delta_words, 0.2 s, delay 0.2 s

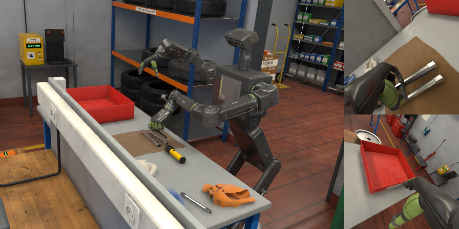R -105 536 2089, -1 100 -1, -95 0 30, 96, tips 15 -12 123, 21 106 124, 4 106 125, -13 107 122, -28 104 102. L -25 767 1725, 0 100 0, 82 0 57, 1, tips 18 -34 107, 21 -54 109, 7 -45 63, -10 -43 56, -22 -42 51. Base. Camera 1670, 3 36 93, 100 -8 0

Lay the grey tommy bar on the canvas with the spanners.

R right 0 L left 8 down 18 away 14 tipaway 0 close 1t500493497i500507495m500500501r500500500l500500500
